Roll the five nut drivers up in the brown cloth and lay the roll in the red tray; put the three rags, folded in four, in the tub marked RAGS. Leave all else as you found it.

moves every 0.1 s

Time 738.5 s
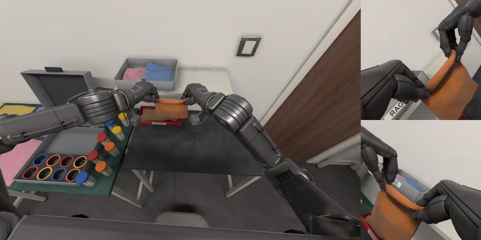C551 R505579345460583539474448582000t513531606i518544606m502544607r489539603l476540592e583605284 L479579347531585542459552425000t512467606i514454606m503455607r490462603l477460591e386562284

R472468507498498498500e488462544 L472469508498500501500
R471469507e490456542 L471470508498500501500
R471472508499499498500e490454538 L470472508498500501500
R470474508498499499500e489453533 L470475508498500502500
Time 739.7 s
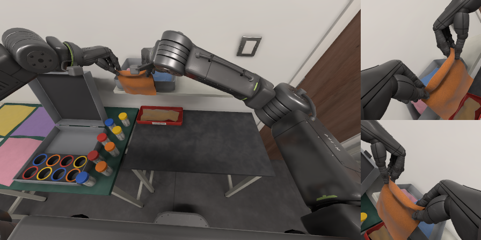C551 R473561359469590529466461586000t513531606i518544606m502544607r489539603l476540592e566558314 L447561361526592531455540420000t512467606i514454606m503455607r490462603l477460591e380550273

R483496513e483472504 L483497513497499502500
R493498506
hold
hold
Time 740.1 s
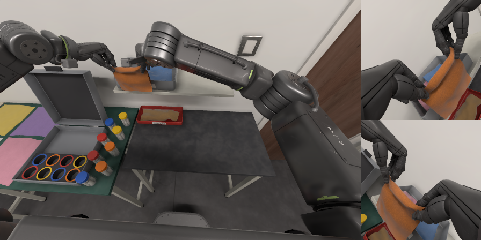C551 R469560362470591528465462586000t513531606i518544606m502544607r489539603l476540592e563551314 L444560364524593529455537419000t512467606i514454606m503455607r490462603l477460591e380549274

hold
hold
hold
L500499499
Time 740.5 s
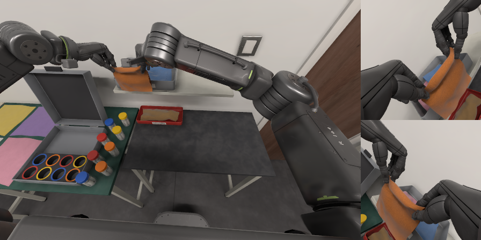C551 R469560362470591528466462586000t513531606i518544606m502544607r489539603l476540592e562551315 L444560364524593529455537419000t512467606i514454606m503455607r490462603l477460591e380549274

hold
hold
hold
hold
hold
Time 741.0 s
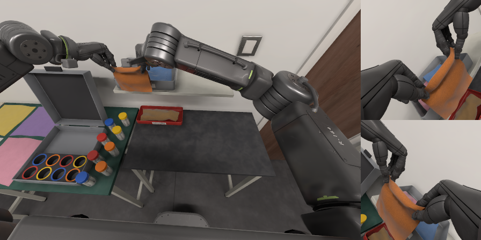C551 R469560362470591528466462586000t513531606i518544606m502544607r489539603l476540592e562551315 L444560364524593529455537419000t512467606i514454606m503455607r490462603l477460591e380549274

hold
hold
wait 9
R502504502499499499500 L501504502499500501500
R502508505499499497500 L502509505
